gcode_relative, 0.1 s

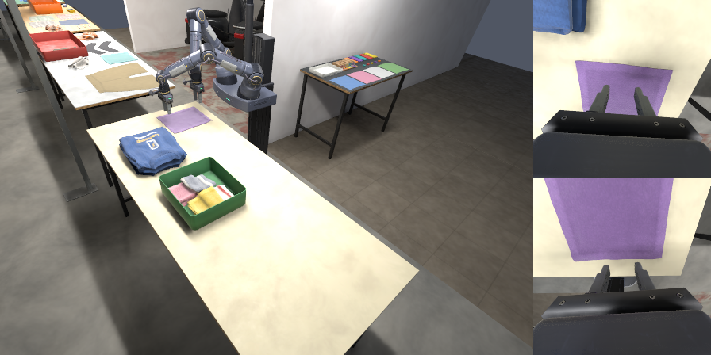R 354 -56 109, 0 0 -100, 11 -99 0, 45. L 597 -12 108, 0 0 -100, 7 -100 0, 44. Base. Camera 1211 1706 1045, -51 -57 -64, -78 62 8

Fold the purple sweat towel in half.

T1 G91 G1 X0.4 Y1.2 Z-5.4
T2 G91 G1 X0.9 Y-0.6 Z-4.9
